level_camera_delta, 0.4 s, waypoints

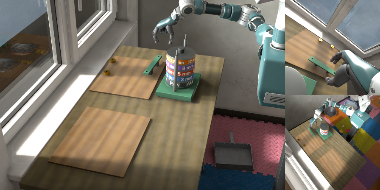R 109 857 1857, -1 100 0, -93 -1 36, 55, tips 14 11 124, 24 81 126, 7 82 126, -10 40 66, -21 39 60. Base. Camera 1052, 0 54 84, 100 0 0

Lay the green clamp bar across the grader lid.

R460609563500500499499t500500500i500501500r500500500l500500500
